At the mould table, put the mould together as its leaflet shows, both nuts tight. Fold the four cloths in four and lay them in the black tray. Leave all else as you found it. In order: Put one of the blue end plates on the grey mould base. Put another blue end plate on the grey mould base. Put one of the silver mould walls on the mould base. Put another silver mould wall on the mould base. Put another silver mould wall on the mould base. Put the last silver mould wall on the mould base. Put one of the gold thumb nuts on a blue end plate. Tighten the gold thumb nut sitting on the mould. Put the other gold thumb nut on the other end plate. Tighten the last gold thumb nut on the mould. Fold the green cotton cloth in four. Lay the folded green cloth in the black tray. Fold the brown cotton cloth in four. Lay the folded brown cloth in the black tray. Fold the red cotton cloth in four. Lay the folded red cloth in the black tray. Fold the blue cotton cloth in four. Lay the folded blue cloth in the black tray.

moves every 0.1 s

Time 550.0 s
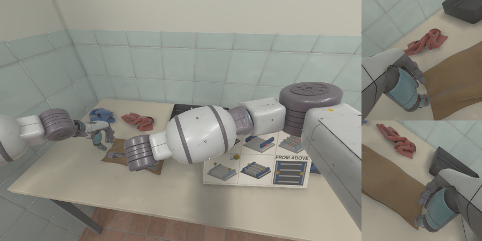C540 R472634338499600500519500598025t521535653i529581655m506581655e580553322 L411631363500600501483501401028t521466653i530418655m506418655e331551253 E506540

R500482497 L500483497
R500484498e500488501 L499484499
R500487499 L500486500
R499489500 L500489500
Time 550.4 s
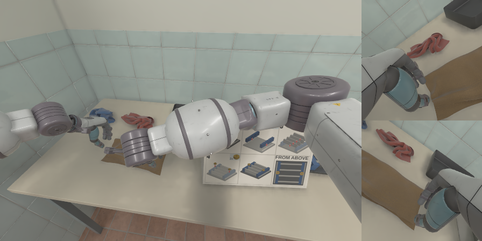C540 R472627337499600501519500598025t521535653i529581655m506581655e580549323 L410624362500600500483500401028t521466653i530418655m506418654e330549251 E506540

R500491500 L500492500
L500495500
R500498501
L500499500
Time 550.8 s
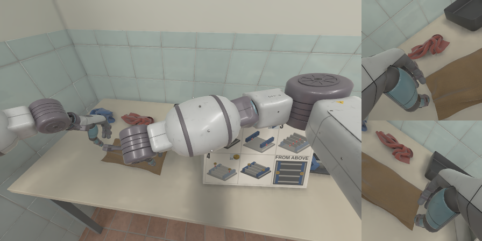C540 R472625337500600500519500598025t521535653i529581655m506581655e580548323 L410622362500600500483500401028t521466653i530418655m506418654e330549251 E506540

hold
hold
Lt500501500i500498500
Lt499511502i498486502m500510493
Lt500526502i496474502m501526471
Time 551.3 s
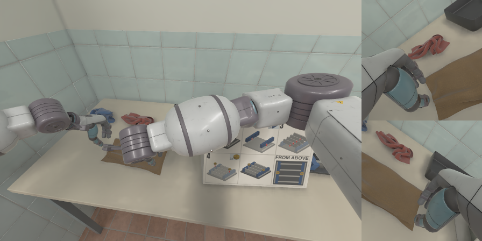C540 R472625337500600500519500598025t521535653i529581655m506581655e580548323 L410622362500600500483500401031t521468654i530414656m506420653e330549251 E506540

Lt500540500i494461499m502527452
Lt501533498i493466496m502516451
Lt500524496i497480496m500502469
Li498493497m501501489
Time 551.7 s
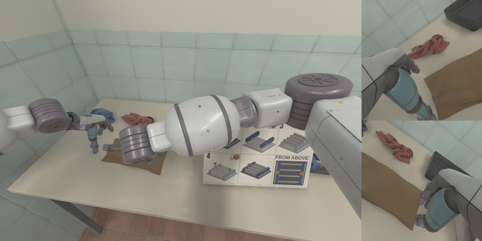C540 R472625337500600500519500598025t521535653i529581655m506581655e580548323 L410622362500600500483500401079t521509653i522373654m508446598e330549251 E506540

Lm500500495
Lm501500497
R503497500500499500500 L501500500500502500500t500496501i499502500
R508493499500497500500 L504500500500505500500t500492501i499504500
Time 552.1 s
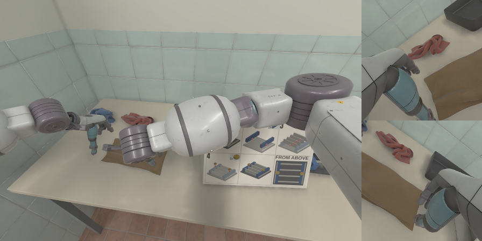C540 R472624337500600500518500598025t521535653i529581655m506581655e581548322 L411622362500600500482500402081t521513652i522377655m508446593e330549251 E506540

R513487498500495500500 L507500500500510500500t500490501i499506500
R518483498500494500500e524484493 L509500499500513500500t500489501i500506499
R521480498499493500500e529481491 L511500498500515500500t500490500i500503498
R524478498499492500500e533480488 L512500498500517500500t500489500
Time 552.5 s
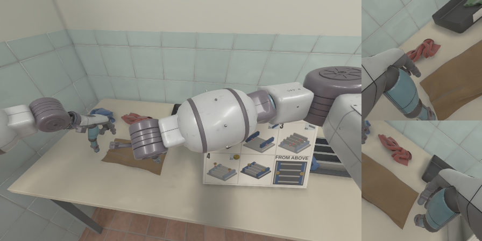C540 R479618337500600501510499599025t521535653i529581655m506581655e590542320 L414622362500600500467500406063t521500653i521388656m509446593e330549251 E506540

R524478497499492500500 L512501499500518500500t500489500i500503499
R525475498500492500500 L512500500500518499500t500489500i500507500
R524476497500492500500 L513501499500518499500t500496500i500510500
R525476497500492500500e536482481 L512501498500518499500t500497500i500504500e503499509
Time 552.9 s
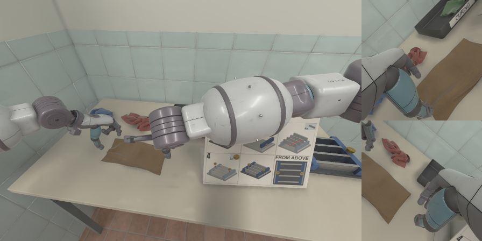C540 R488609335500600501499499600025t521535653i529581655m506581655e604535314 L419622361500600501444500417047t521488653i522395655m509446593e331550254 E506540

R525477497499492500500e534483480 L512500499500518500500t500498500i500504500
R524476498499491500500e535484478 L512500499499518500500t500498500
R524477498499491500500e536485476 L513501498499518500500t501492500i501509500m500500497
R524476498500492501500 L512500499499517500500t500499500i500501500m500500501
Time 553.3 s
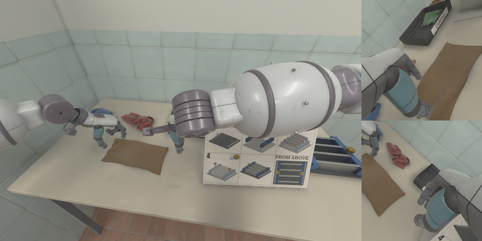C540 R498599334500600500487500599025t521535653i529581655m506581655e618528305 L424622360500600500425500434042t522485653i522400655m509446592e332550258 E506540

R525478497500492500500 L512503499500517500500t500495500i500505500m500500499
R525476497500492500500 L513504499500518499500t499502500i499497500m500500502
R524475499499492500500 L513505498499518499500t500502500
R524476498499492500500 L513506498499518500500m500500501
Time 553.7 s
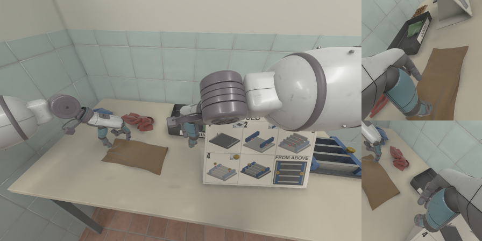C540 R508590333500600500476500597025t521535653i529581655m506581655e631525294 L429624360500600500411501454040t521484653i521400655m509446593e335553263 E506540

R524476499500492500500e528488470 L513507499499518500500
R524476498500492501500 L513507499500518500500
R524475499499492501500 L513507498500518500500
R524475498499492500500 L513506498500518500500
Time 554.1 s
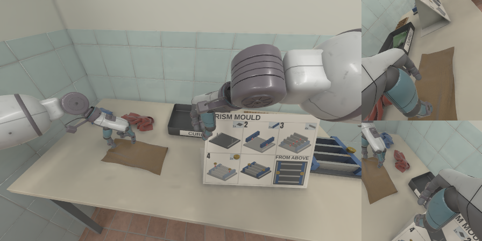C540 R518580332500600500465500594025t521535653i529581655m506581655e642521282 L434626359500600501402500478042t522485653i521399655m509446593e338556270 E506540

R524476499500492500500 L514506499499518500500e511505520
R524477499500492500500 L514507499499518500500
R523477499500492500500 L513507499499517501500
R522478498499492500500 L512507498500516501500
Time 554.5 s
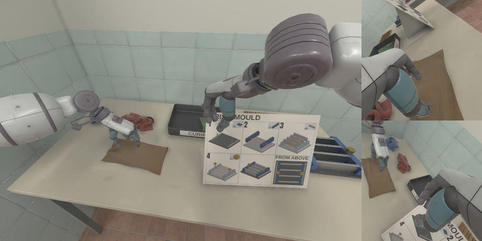C540 R527570332500600501454499589025t521535653i529581655m506581655e650520270 L439629358500600500400500503042t522485653i521399655m509446593e343559278 E506540

R519481498499493500500 L511505499500514500500
R516483499499494500500e511497481 L508504499500512500500
R513486500500496500500 L507504499499510500500
R510489500500497500500 L505503499499508500500
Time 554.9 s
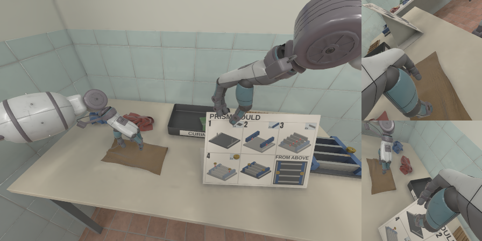C540 R534563331500600500447500585025t521535653i529581655m506581655e654519262 L443630358500600500402500521042t522485653i521399655m509446593e347561283 E506540

R507493500500498500500 L504502500500505500500
hold
R501499500
hold
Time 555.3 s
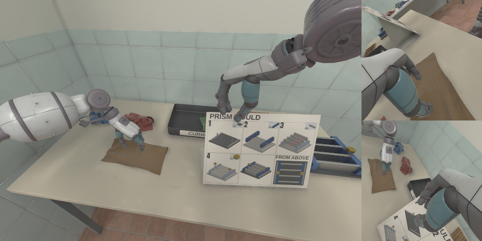C540 R536561331500600500445500584025t521535653i529581655m506581655e655519260 L444631358500600500403500525042t522485653i521399655m509446593e348562285 E506540

hold
L500503500
L500507500
L501511500
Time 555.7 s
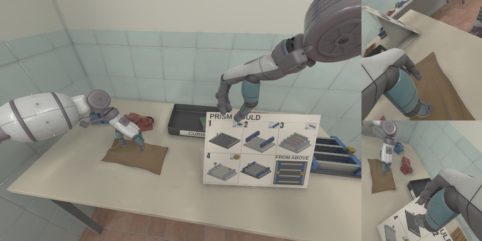C540 R536561331500600500445500584025t521535653i529581655m506581655e655519260 L444632358500600500403500525042t522485653i521399655m509446593e348563285 E506540

L501513500e502501502
L501514500
L500513500
L500512500
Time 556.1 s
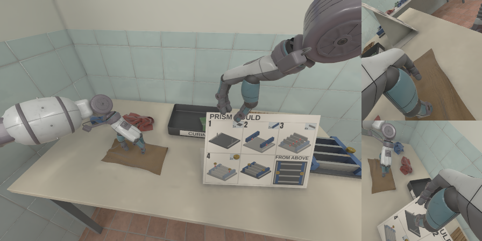C540 R536561331500600500445500584025t521535653i529581655m506581655e655519260 L444638358500600500403500525042t522485653i521399655m509446593e349564285 E506540

L500510500
R500500500 L501508500
L501507500
hold
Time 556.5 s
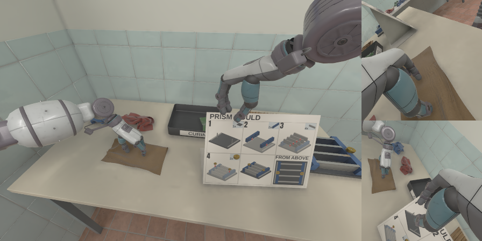C540 R536561331500600500445500584025t521535653i529581655m506581655e655519260 L445641358500600500403500525042t522485653i521399655m509446593e349565286 E506540

hold
Lt499500500
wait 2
Lt499496500i500503500
Lt499495500i500505500
Lt500495500
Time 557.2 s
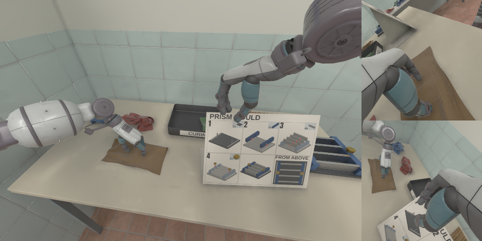C540 R536561331500600500445500584025t521535653i529581655m506581655e655519260 L445641358500600500403500525039t521484653i521402655m509446593e349565286 E506540

Lt500495500i500505500
Li501506500
Lt500496500i501506500
Lt501496500i501506500
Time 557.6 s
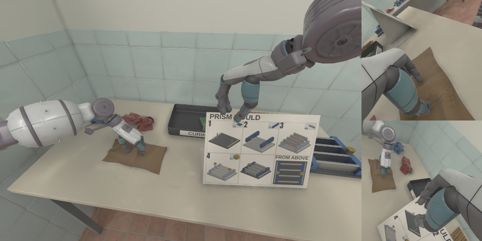C540 R536561331500600500445500584025t521535653i529581655m506581655e655519260 L445641358500600500403500525034t521481653i522407655m509446593e349565286 E506540

Lt501496500i501506500
Lt500495500i500506500
Lt500495500i500506500
Lt500495500i501506500
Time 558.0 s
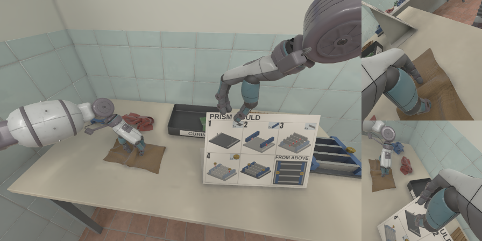C540 R536561331500600500445500584025t521535653i529581655m506581655e655519260 L445641358500600500403500525027t521477654i522413655m509446593e349565286 E506540

Lt500495500i501507500
L499503500t500495500i501507500
Lt500494500i500507500
Lt500494500i501507500
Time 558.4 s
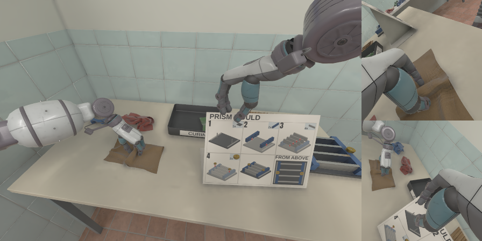C540 R536561331500600500445500584025t521535653i529581655m506581655e655519260 L445641358500600500403500525019t521472654i523420655m509446593e349565286 E506540

Lt500494500i501507500
Lt500493500i501507500
Lt500493500i501507500
Lt500493499i501507499
